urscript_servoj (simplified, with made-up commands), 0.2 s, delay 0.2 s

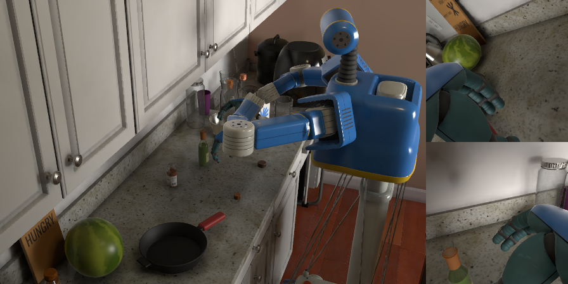R joints 51 54 -59 133 -161 84 -44, 544 -66 209, 41 56 -72, 80 -60 0, 68, tips 15 5 125, 21 88 125, 4 88 125. L joints 72 71 -69 141 63 -111 132, 434 227 212, 0 1 -100, -62 -78 -1, 43, tips 16 -19 124, 21 -75 125, 4 -79 125. Torso joints 739. Camera -165 1802 1194, 33 -81 -48, -93 -38 0
right: servoj([0.8946, 0.9498, -1.0233, 2.3258, -2.8132, 1.4665, -0.7718])
right: rq_move(76)
right: set_thumb([0.015, 0.005, 0.125])
right: set_index([0.021, 0.088, 0.125])
right: set_middle([0.004, 0.088, 0.125])
left: servoj([1.2604, 1.2441, -1.2119, 2.4586, 1.0931, -1.9426, 2.3101])
left: rq_move(141)
left: set_thumb([0.016, -0.019, 0.124])
left: set_index([0.021, -0.075, 0.125])
left: set_middle([0.004, -0.079, 0.125])
set_torso([0.739])

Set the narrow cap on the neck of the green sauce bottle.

right: servoj([1.2171, 0.9905, -1.4510, 2.3065, -2.8706, 1.3928, -0.3676])
right: rq_move(75)
right: set_index([0.021, 0.087, 0.125])
left: servoj([1.2857, 1.1885, -1.3104, 2.4371, 1.0901, -1.9446, 2.4451])
left: rq_move(125)
left: set_thumb([0.015, -0.014, 0.124])
left: set_index([0.021, -0.079, 0.125])
left: set_middle([0.004, -0.078, 0.125])
